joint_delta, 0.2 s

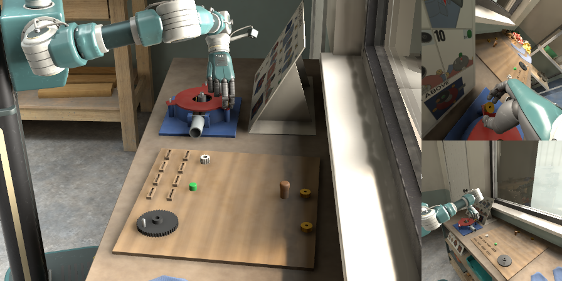R joints 104 15 -116 85 95 -104 162, 541 -77 76, 0 1 -100, -13 -99 -1, 33, tips 15 23 124, 24 71 126, 6 71 125, -10 41 66, -22 39 59. Torso joints 609. Base. Camera 152 -1812 906, 17 86 -47, 98 -21 -3

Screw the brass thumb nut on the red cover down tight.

R528523477592413560385499t500500500i500501500m500500500r500500500l500500500 T501 B500500500
